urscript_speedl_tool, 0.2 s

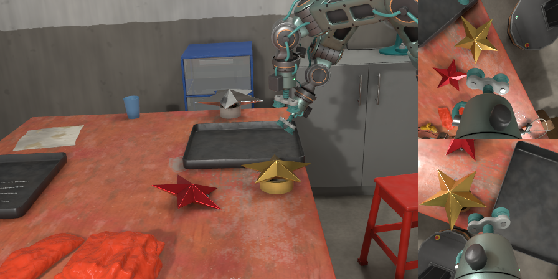R 199 501 1344, -55 82 -13, -45 -17 87, 40. L 173 365 1131, 1 99 11, 64 8 -76, 40. Camera 639, -2 36 93, 100 7 0

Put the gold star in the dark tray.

speedl(in_tool([0.051, -0.155, 0.086, 0.05, 0.22, 0.04]), a=5) # right
rq_move(0) # right
speedl(in_tool([0.000, 0.000, 0.000, 0.00, 0.00, 0.00]), a=5) # left
rq_move(0) # left
